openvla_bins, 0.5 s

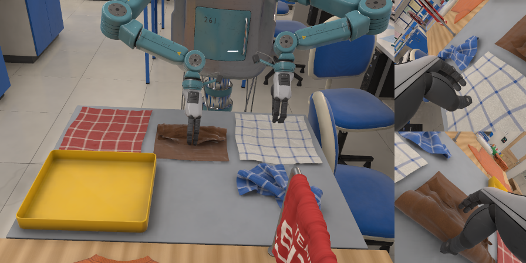R -10 3 1171, -5 83 56, -6 56 -83, 83, tips 15 -2 124, 21 95 126, 4 96 125. L 247 -49 1147, -4 82 57, 1 -57 82, 23, tips 15 -28 124, 21 -66 125, 4 -66 125. Base. Camera 685, 5 -83 -56

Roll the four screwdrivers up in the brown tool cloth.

127 131 132 129 128 128 203 128 131 128 128 126 128 128 124 128 128 128 128 128 128 128 61 128 128 128 128 128 128 128 128 128 128 128 128
